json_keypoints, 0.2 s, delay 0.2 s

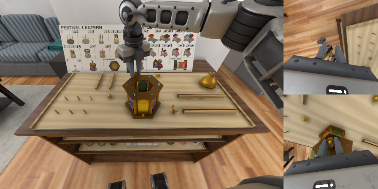R 501 -45 169, 0 0 -100, 41 -91 0, 23. L 292 425 194, 0 0 -100, 81 -58 0, 30. Base. Head -9 46. Camera 120 -13 427, 69 -11 -72, -16 -99 0
{"right": {"points": [501.0, -45.0, 288.5, 491.8, -25.1, 168.6, 509.5, -64.5, 168.5]}, "left": {"points": [291.8, 425.5, 314.2, 312.2, 410.8, 194.3, 271.8, 439.7, 194.1]}, "base": [0.0, 0.0, 0.000], "head": [-0.158, 0.800]}

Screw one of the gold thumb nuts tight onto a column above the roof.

{"right": {"points": [500.9, -44.9, 283.5, 492.5, -26.8, 163.5, 508.8, -62.8, 163.5]}, "left": {"points": [291.7, 425.5, 314.3, 312.2, 410.8, 194.3, 271.8, 439.7, 194.2]}}
